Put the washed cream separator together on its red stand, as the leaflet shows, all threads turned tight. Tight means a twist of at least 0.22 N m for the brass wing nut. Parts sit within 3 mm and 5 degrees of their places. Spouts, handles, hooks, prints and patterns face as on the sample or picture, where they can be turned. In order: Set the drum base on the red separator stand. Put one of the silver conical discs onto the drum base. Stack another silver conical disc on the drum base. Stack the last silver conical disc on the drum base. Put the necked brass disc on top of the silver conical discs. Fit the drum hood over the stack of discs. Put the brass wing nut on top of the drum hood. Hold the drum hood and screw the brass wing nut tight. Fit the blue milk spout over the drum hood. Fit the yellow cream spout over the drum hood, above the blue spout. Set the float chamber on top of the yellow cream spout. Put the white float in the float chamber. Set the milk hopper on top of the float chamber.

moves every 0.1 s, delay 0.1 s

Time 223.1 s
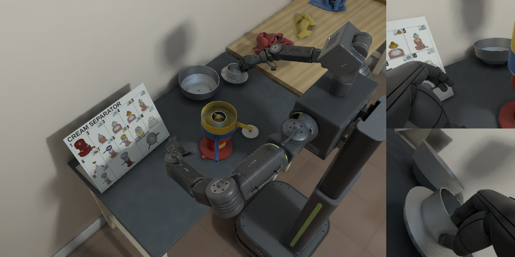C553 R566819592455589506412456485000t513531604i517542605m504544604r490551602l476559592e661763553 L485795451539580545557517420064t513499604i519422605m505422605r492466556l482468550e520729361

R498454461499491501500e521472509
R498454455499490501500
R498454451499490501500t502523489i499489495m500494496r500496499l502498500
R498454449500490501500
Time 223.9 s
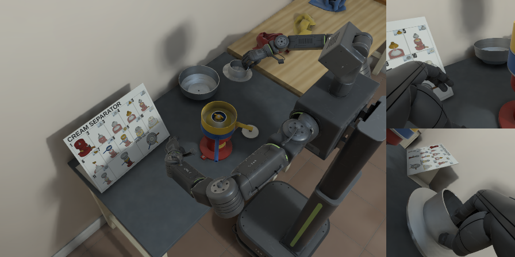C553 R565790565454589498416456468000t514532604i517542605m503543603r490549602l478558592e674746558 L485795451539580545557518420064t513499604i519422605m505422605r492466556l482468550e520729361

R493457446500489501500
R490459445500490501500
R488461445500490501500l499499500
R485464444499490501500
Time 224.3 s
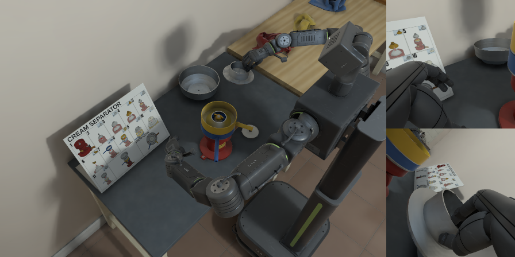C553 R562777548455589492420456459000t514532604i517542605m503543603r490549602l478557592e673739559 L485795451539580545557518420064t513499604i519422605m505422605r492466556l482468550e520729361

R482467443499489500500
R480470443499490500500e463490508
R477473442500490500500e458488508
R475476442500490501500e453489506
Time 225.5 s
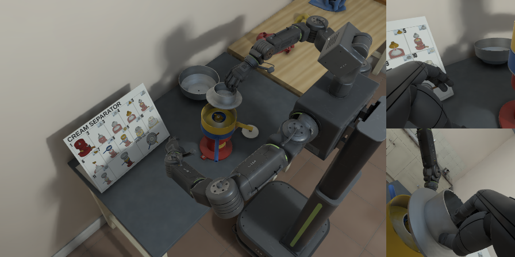C553 R537755494460589478438456435000t513532604i517542605m503543603r490548602l477556592e630730561 L485795451539580545557517420064t513499604i519422605m505422605r492466556l482468550e520729361

R490511480499496501500
R495518488
R498520494
R500517498500499501500
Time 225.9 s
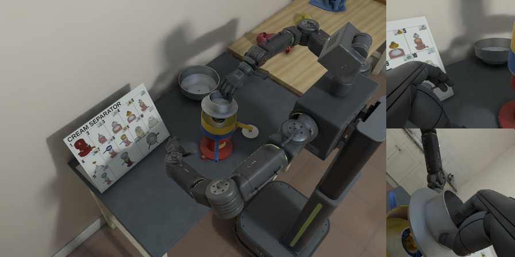C553 R532757486461589476441456432000t513532604i517542605m503543603r490548602l477556592e622732557 L485795451539580545557518420064t513499604i519422605m505422605r492466556l482468550e520729361

hold
hold
hold
Rt500522490i500490496l499498500
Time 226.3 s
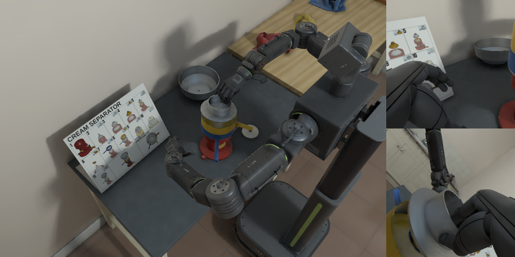C553 R532762485461589475442456432000t513532604i517542605m503543603r490548602l477556592e621735557 L485795451539580545557518420064t513499604i519422605m505422605r492466556l482468550e520729361

hold
hold
hold
hold
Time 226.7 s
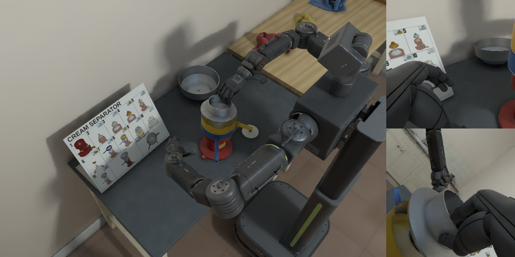C553 R532762485461589476442456432000t514532604i519543605m503543603r490548602l477556592e621735557 L485795451539580545557518420064t513499604i519422605m505422605r492466556l482468550e520729361

R503499500
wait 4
R502498499502500499500
R502497499504500498500i498491496l499497499
R502497499507500497500
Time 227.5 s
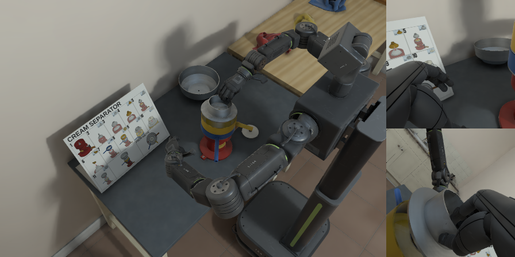C553 R532762485462589476442457431000t514532604i519543605m503543603r490548602l477556592e621735557 L485795451539580545557518420064t513499604i519422605m505422605r492466556l482468550e520729361

R502496498509500496500
R502496498509500496500e489482496
R502496499508500496500e491482497
R502499499506500498500t499522490i499489496r500499500l500499500
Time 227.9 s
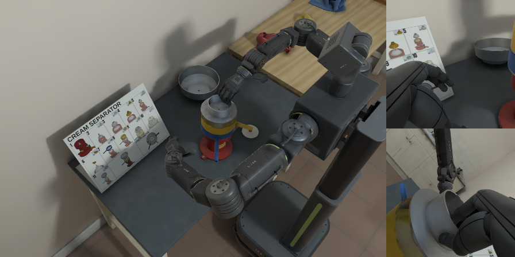C553 R532762485466593485440466428000t514532604i517543605m503543603r490547601l477555591e619731556 L485795451539580545557518420064t513499604i519422605m505422605r492466556l482468550e520729361

R502503500
R502504500
R502505500i500488495r500498499
R502505500
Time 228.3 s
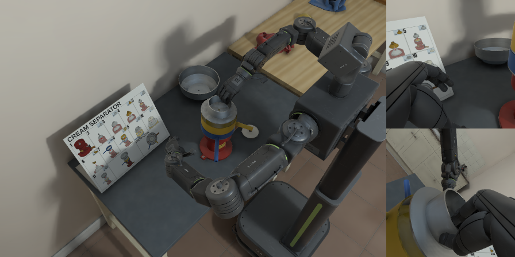C553 R533763485468594489439470426000t513532604i516543606m503543603r490547602l477555591e617728556 L485795451539580545557518420064t513499604i519422605m505422605r492466556l482468550e520729361

R502506500
R502506500
R502506500
R502505500
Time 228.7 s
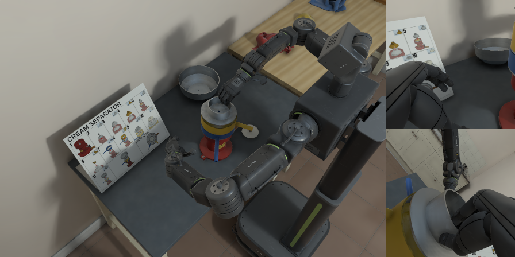C553 R533765485467594489439470426000t513532604i516543605m503543603r490547601l477555591e617729555 L485795451539580545557518420064t513499604i519422605m505422605r492466556l482468550e520729361

R502505500
R502505500
R502506500m501495498l498499500
R502506500
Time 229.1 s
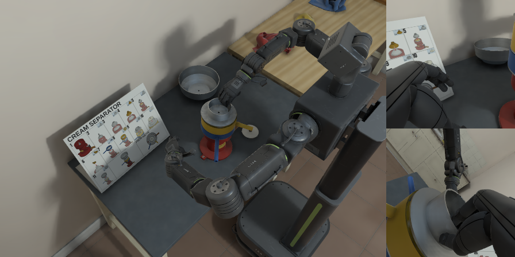C553 R533767485467594489439470426000t513532604i516543605m503543603r490547601l477555591e617730555 L485795451539580545557518420064t513499604i519422605m505422605r492466556l482468550e520729361

R502505500
R501504500
hold
R501499500
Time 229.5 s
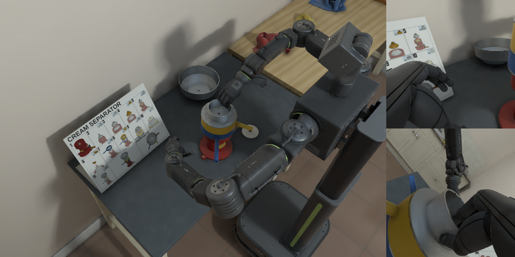C553 R533768485467594489440470426000t512532604i516543605m504542604r490547601l476555592e617731555 L485795451539580545557518420064t513499604i519422605m505422605r492466556l482468550e520729361

hold
hold
hold
R502499500
hold
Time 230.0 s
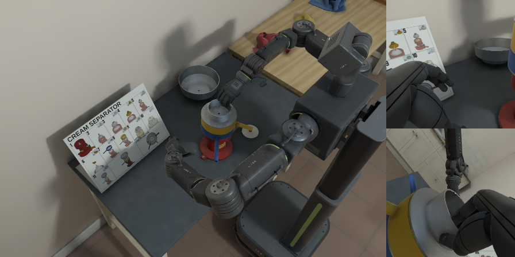C553 R533768485468594489439471426000t512532604i516543605m504542604r490547601l476555592e617731555 L485795451539580545557518420064t513499604i519422605m505422605r492466556l482468550e520729361

hold
hold
R502499499
hold
R502499498
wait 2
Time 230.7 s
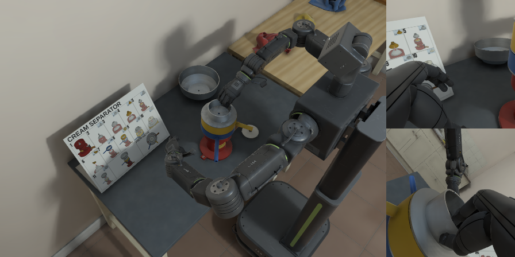C553 R533768485468594489439471426000t512532604i516543605m504542604r490547601l476555592e617731555 L485795451539580545557518420064t513499604i519422605m505422605r492466556l482468550e520729361

hold
R502500500t500519491i501488495l500498500
Rt500509497i501495498m500498499r500499500l500499500
Rt500499500i499500500m500501500r500501500l500501500
Ri499501500
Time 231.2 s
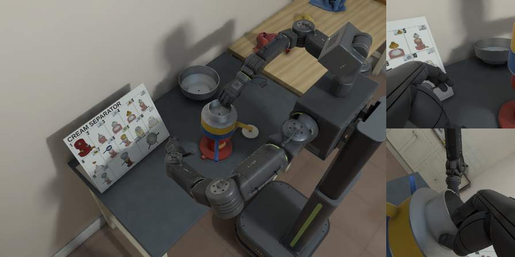C553 R533768484468594489439470426000t513531604i517543605m504543604r490547601l477555592e617731555 L485795451539580545557518420064t513499604i519422605m505422605r492466556l482468550e520729361

Rt499499500i499502500m500502500r500502500l499502500
Rt500499500i499502500m500502500r500503500l499503500
Rt500497500i499504500m500504500r500504500l499504500
Rt500489500i500513500m500511501r500510500l500509500
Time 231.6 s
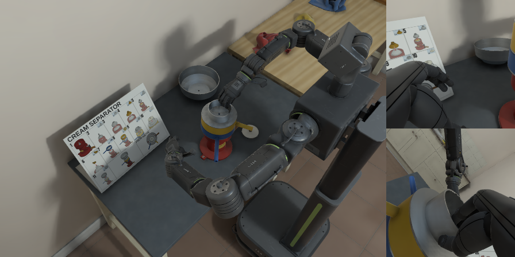C553 R533768484467594489440470426003t513529604i515545606m504545604r490550601l476558592e617731555 L485795451539580545557518420064t513499604i519422605m505422605r492466556l482468550e520729361

Rt500489500i501515500m500511501r500510501
Rt500493500i501511499m499510501r500507501l501504500
Ri501505500m499506501l501499500
Ri501501500l500497500
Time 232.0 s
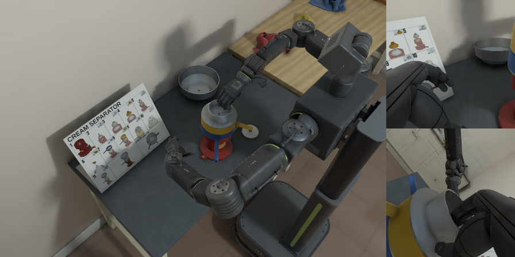C553 R533768484467594489440470426026t513519604i516559605m504557605r490559602l477566592e617732555 L485795451539580545557518420064t513499604i519422605m505422605r492466556l482468550e520729361

Ri501500500l500496500
hold
Ri501500500
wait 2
R502493500
R502485500
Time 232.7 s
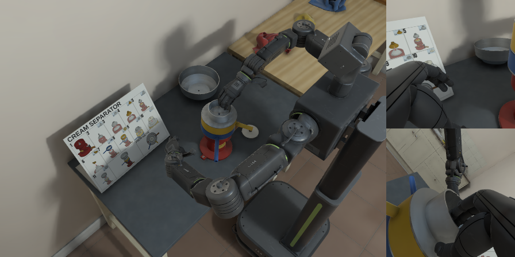C553 R533768484467594489440470426027t513519604i518559605m503559605r490560602l477561592e617731555 L485795451539580545557518420064t513499604i519422605m505422605r492466556l482468550e520729361

R502475500
R503468501
R507469503500500499500
R511476506
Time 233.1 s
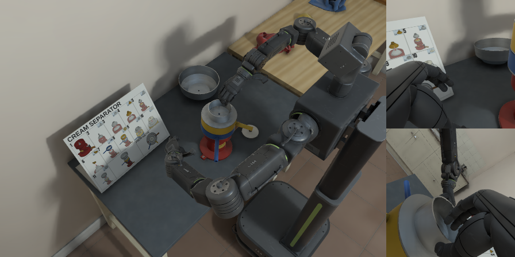C553 R533761485467594489439470426027t513519604i518559605m503559605r490560602l477561592e617728556 L485795451539580545557518420064t513499604i519422605m505422605r492466556l482468550e520729361

R515487508501499499500
R518497510
R520504512501499499500
R521510513501499499500
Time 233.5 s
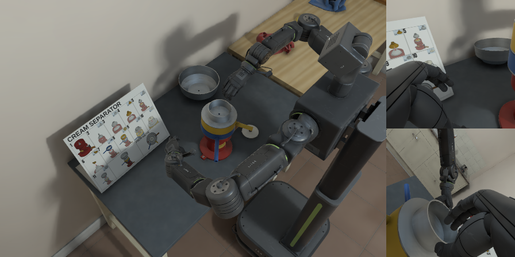C553 R537756487468594489440471426027t513519604i518559605m503559605r490560602l477561592e621725557 L485795451539580545557518420064t513499604i519422605m505422605r492466556l482468550e520729361

R527517516502499498500e525504509
R533525519502498498500
R540534521503498498500
R543541522503498498500
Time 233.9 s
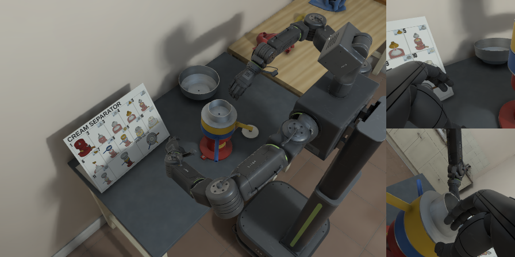C553 R546762493470595491440474424027t513519604i518559605m503559605r490560602l477561592e629727560 L485795451540580545557518420064t513499604i519422605m505422605r492466556l482468550e520729361

R543549519503498497500
R540554514503497497500
R535559508503497497500
R531562503504497497500e519525497
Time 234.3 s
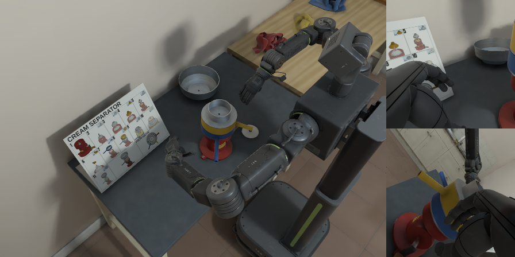C553 R559778499472596493442477422027t513519604i518559605m503559605r490560602l477561592e643734563 L485795451539580545557518420064t513499604i519422605m505422605r492466556l482468550e520729361

R527564499504497496500e512525496
R524564497504497497500e508525495
R519562496503498497500
R513558496503498498500
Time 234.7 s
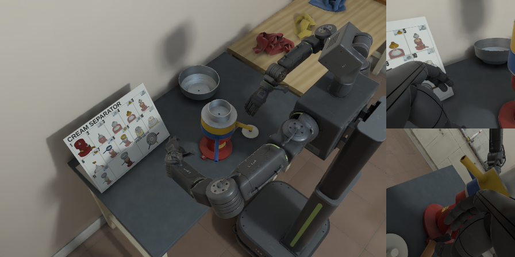C553 R567799499476597496444483419027t513519604i518559605m503559605r490560602l477561592e648742562 L485795451539580545557518420064t513499604i519422605m505422605r492466556l482468550e520729361

R507548497
R503537499
R500523500
R500512500
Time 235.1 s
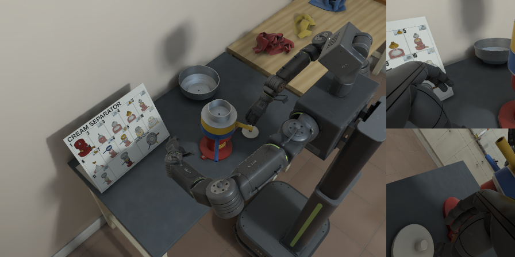C553 R569814498477597498444485418027t513519604i518559605m503559605r490560602l477561592e648750560 L485795451539580545557518420064t513499604i519422605m505422605r492466556l482468550e520729361

hold
hold
hold
R500508500500500499500
R499517500501499499500
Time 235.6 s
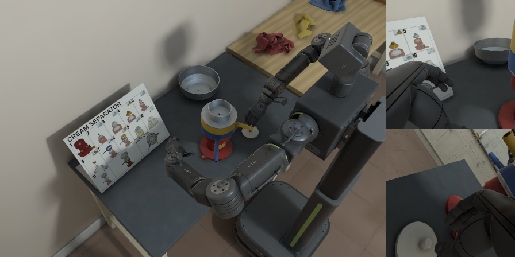C553 R569816498477597498444485418027t513519604i518559605m503559605r490560602l477561592e647752559 L485795451539580545557518420064t513499604i519422605m505422605r492466556l482468550e520729361

R498525499
R497528499
R497525500
R498519500
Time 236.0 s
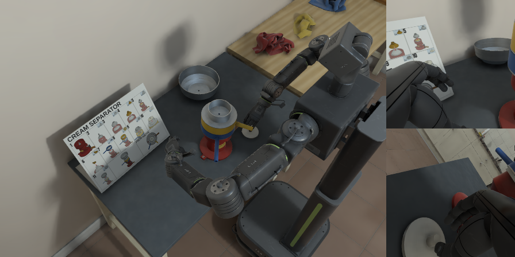C553 R568823498479598498445486418027t513519604i518559605m503559605r490560602l477561592e645754558 L485795451539580545557518420064t513499604i519422605m505422605r492466556l482468550e520729361

R500511500
R500505500
hold
hold
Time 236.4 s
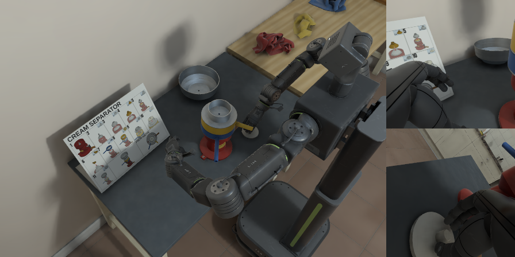C553 R567828498479598498445487418027t513519604i518559605m503559605r490560602l477561592e644757557 L485795451539580545557518420064t513499604i519422605m505422605r492466556l482468550e520729361

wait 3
Rt500504501i500495500m500495500r500495500l500495500
hold
Rt500504500i500495500m500494500r500494500l500495500
Rt500506500i500494500m500494500r500494500l500495500
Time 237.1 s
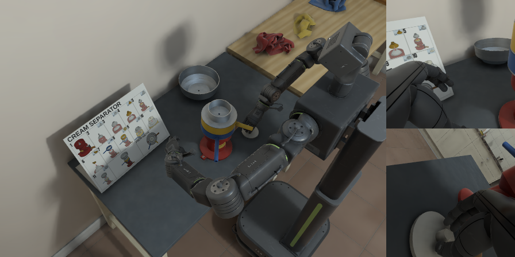C553 R567828498478598498445487418022t513522605i518556605m503556606r490556602l477558592e644757556 L485795451539580545557518420064t513499604i519422605m505422605r492466556l482468550e520729361

Rt500506500i500495500m500494500r500494500l500495500
Rt500505500i500494500m500494500r500494500l500495500
Rt500502500i500497500m500494500r500494500l500495500
Rt500505499i500497499m500499499r500494500l500493500
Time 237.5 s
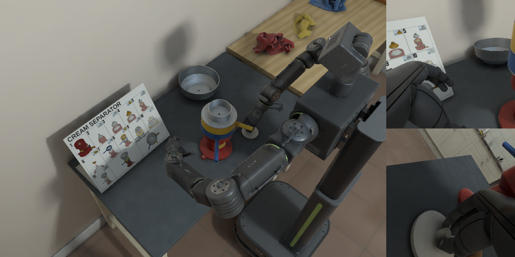C553 R567828498478598498445487418011t513526605i518551606m503550606r490549602l477552592e644757556 L485795451539580545557518420064t513499604i519422605m505422605r492466556l482468550e520729361

Rt501511497i499495498m500498498
Rt501514496i499494498
R502495500t501512496
R501487500t501512496i500492497m500496498l500499500
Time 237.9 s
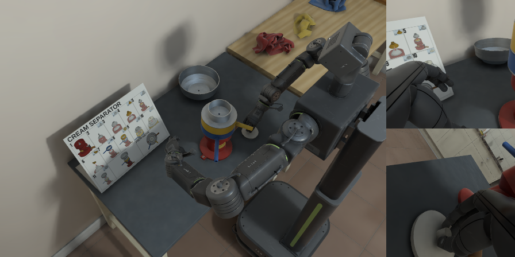C553 R567828498479598498445487418009t513528605i517551606m503549606r490544603l477545592e644757557 L485795451539580545557518420064t513499604i519422605m505422605r492466556l482468550e520729361

R501474499i500491497m500495498r500499500
R499460499
R497447496t501512496i499491497
R493437493t501513496m501496499e493471509
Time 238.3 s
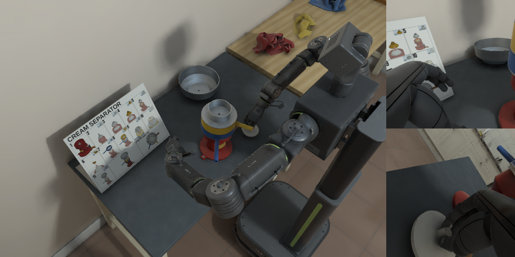C553 R567820498478598499445487418008t513528605i518551606m503548605r490543603l477545592e645752558 L485795451539580545557518420064t513499604i519422605m505422605r492466556l482468550e520729361

R490432491t501514496i499490497
R488429490t502516494i499489496
R486428489m500495498
R486428488
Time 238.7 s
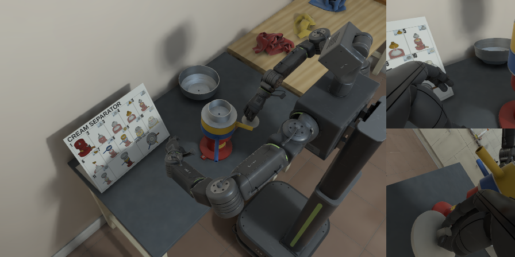C553 R564801496478598499445487418008t513529605i518551606m503548606r490543602l477545592e642745561 L485795451539580545557518420064t513499604i519422605m505422605r492466556l482468550e520729361

R486428487t501515495
R485428488e475461499
R483429487e473459497
R479430487
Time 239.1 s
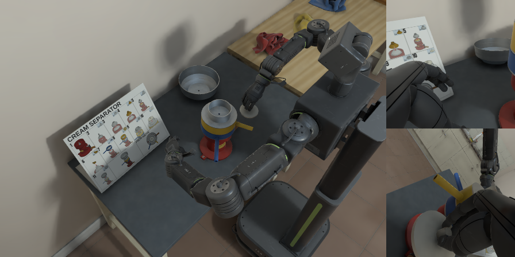C553 R559778492478598499445487418008t513529605i517551606m503548606r490543602l477545592e635734561 L485795451539580545557518420064t513499604i519422605m505422605r492466556l482468550e520729361

R475434485
R470438484
R466449484
R464461485
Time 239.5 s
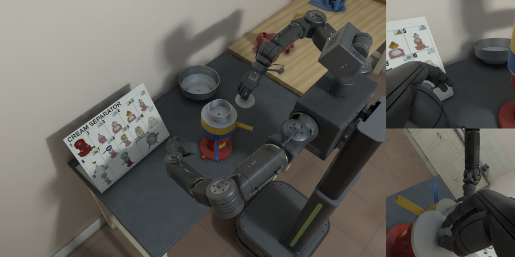C553 R551756488479598499445487418008t512529605i517551606m503548606r490543602l477545592e625721559 L485795451539580545557518420064t513499604i519422605m505422605r492466556l482468550e520729361

R467475487
R472486490500501501500
R473494491
R469497490e474497483
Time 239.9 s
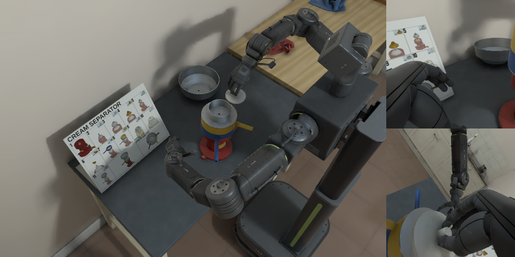C553 R539746483479598499445487418008t512529605i517551606m503548606r490543602l477545592e614716553 L485795451539580545557518420064t513499604i519422605m505422605r492466556l482468550e520729361

R466498488e471498480
R467499486e472497479
R474505487
R485514490
